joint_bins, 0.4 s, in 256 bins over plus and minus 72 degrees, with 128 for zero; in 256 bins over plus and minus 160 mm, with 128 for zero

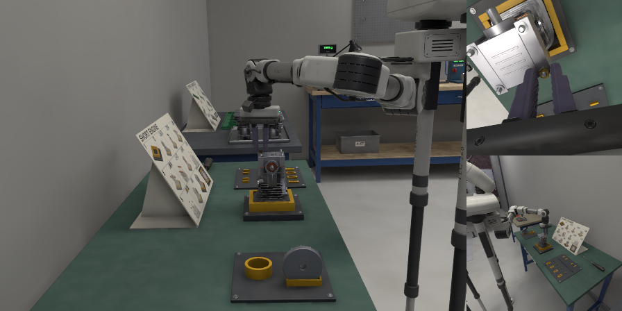R joints -61 102 83 121 76 89 40, 646 -6 1009, 0 0 -100, 98 -19 0, 16. Torso joints 666. Base. Camera 666 1247 1290, 5 -97 -23, -100 -4 -4

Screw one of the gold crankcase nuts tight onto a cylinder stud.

128 128 128 128 128 128 128 19 128 128 128 128
